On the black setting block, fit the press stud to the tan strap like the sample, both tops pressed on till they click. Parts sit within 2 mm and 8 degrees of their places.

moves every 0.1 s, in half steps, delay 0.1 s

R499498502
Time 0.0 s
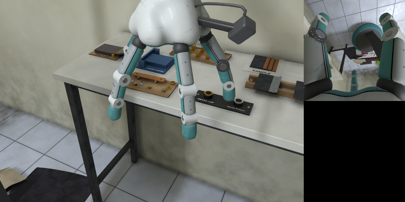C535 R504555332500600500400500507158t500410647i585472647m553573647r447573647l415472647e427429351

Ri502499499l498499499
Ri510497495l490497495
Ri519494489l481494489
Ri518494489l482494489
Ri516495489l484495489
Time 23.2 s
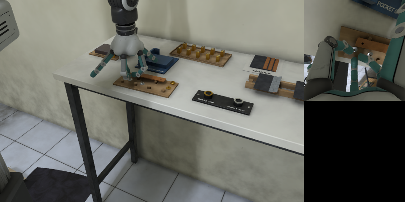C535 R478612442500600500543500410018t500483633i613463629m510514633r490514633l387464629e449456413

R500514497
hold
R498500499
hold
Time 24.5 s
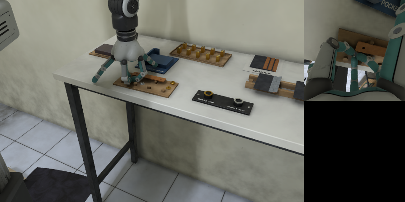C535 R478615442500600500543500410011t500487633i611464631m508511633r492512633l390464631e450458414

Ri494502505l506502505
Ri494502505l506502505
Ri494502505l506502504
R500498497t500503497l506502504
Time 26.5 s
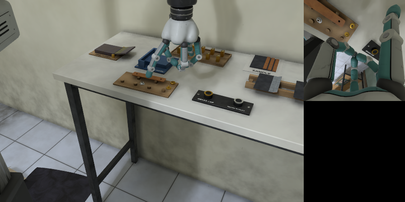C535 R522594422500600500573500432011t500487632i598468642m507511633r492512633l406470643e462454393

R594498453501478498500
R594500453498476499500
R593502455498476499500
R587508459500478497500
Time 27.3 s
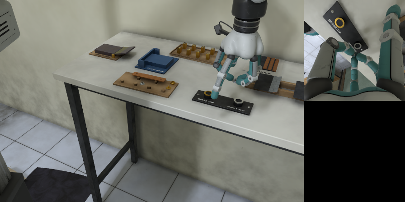C535 R557598406499600500590501456011t500487632i598468642m507511633r492512633l406470643e478475383

R513518493
R502512497t500503498r501496497
hold
hold
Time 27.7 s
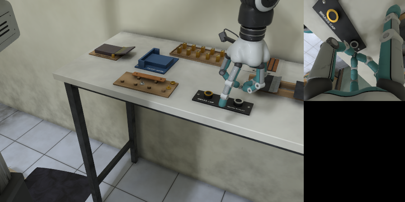C535 R559601405500600500590500457011t500487633i598468642m507511633r491511633l406470643e479478383

R497498500
hold
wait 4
R497496500
hold
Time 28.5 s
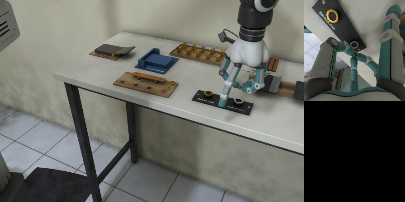C535 R559601405500600500590500457011t500486633i598468642m507511633r491511633l406470643e479478383

R497498500
hold
hold
R498508499
R500518497
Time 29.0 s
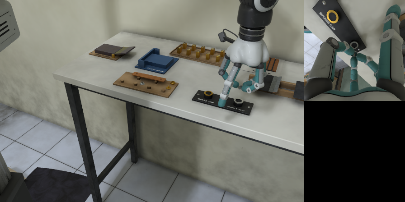C535 R559602405500600500590500457011t500486633i598468642m507511633r491511633l406470643e479478383

R500530497m500497498r502497498
R500538497
R498534499
R497526500
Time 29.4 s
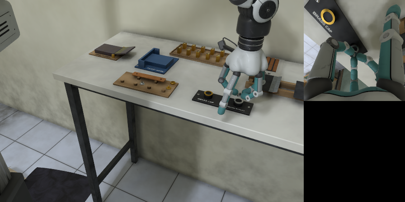C535 R559610405500600500590500457011t500486633i598468642m508510633r491511633l406470643e481484383

R497514500
R498508499
hold
Rm498499498r503497497
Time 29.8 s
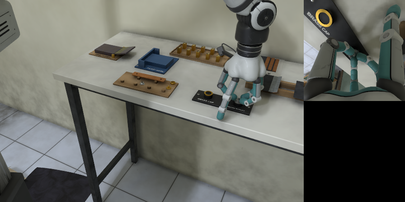C535 R559612405500600500590500457011t500486633i598468642m509510632r491511633l406470643e481486384

hold
hold
R498500499t500502499i502499499m499499500r501499499
Rt500501500i501500500m500499500r499500500
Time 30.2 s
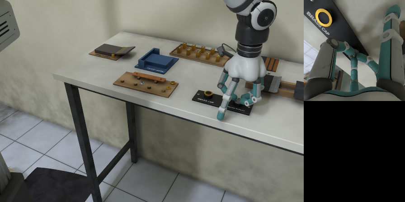C535 R559612405500600500590500457011t500486633i598468642m508511632r491511633l406470643e481486384

Rt500499500m501500500
R497498500m501501500r499501500
R497488500t500498500m501501500
R496476499t500497500i502499499m502502500r499502500l499500499
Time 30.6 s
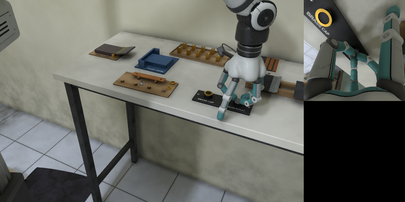C535 R559612405500600500590500457013t500486633i597469642m509511632r490512633l406470643e481485384

R490458503i507497495m501502500l491497495
R480446507i512496491m501502500l486496491
R458442518500498500500i508497493r500501500l486495490
R435446528500496500500i505498496m500501500l490497492
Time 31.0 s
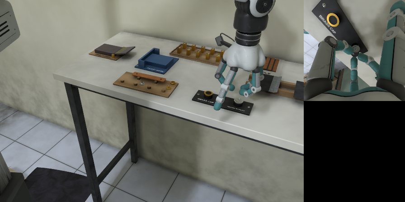C535 R555602407500600500591500458017t500483632i605466636m510513632r490513633l395466636e478475384

R419458536500494500500i506498495l493498494
R411470540499494502500i506498494
R408482541500494503500
R408490541502494501500i503499497
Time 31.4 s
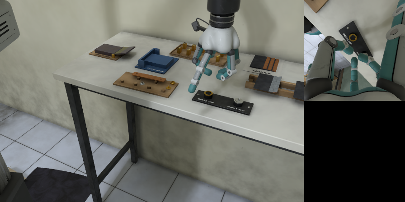C535 R537595415500600500592500462017t500483632i609464632m510513632r490513633l388464630e469461389

R408498541500496500500l499499499
R410504542500496500500
R414514540500494500500
R423524534i503499497
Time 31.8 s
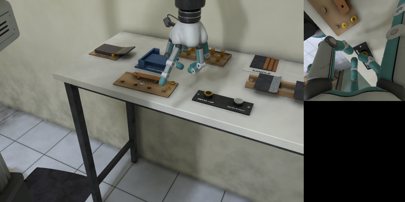C535 R520596423501600500593499464017t500483632i611464631m510513632r490513633l387463629e463455393

R442534523500496503500
R465538513
R484530505
R494518501
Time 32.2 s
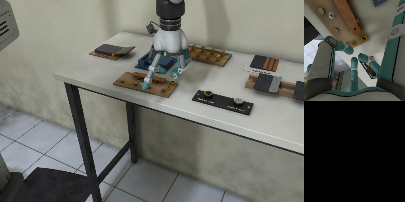C535 R509604428500600500594500467017t500483632i611464631m510513632r490513633l387463629e461456399

R498508499
hold
hold
hold
R498506499
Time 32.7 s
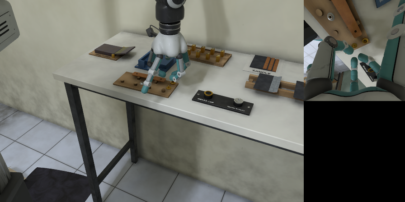C535 R509605428500600500594500467017t500483632i611464631m510513632r490513633l387463629e462457399

R498518499
R498530499
R498536499
R497534498
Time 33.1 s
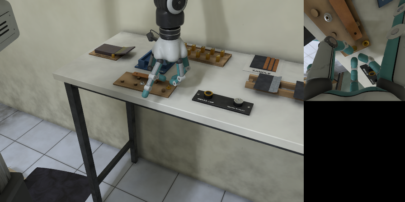C535 R510610428499600500594500467017t500483632i611464631m510513632r490513633l387463629e463460400

R497526498
R498514499
R498508499
hold
